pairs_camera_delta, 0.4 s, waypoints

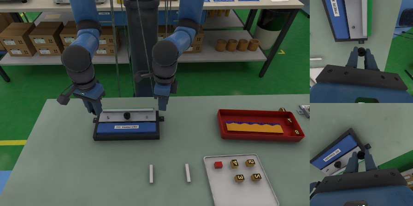R -220 25 704, 0 67 74, -93 -28 25, 23. L 31 5 722, 1 67 74, 21 -72 66, 23. Base. Camera 631, 0 -67 -74

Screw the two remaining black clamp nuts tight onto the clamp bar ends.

R: position x=+24 y=+1 z=+1 rotation rx=+0.1 ry=-8.7 rz=-10.5 grip=-23 | L: position x=-41 y=+10 z=-10 rotation rx=-0.5 ry=-33.3 rz=-36.6 grip=-23 | base forward=+0 left=+0 turn_left=+0.0
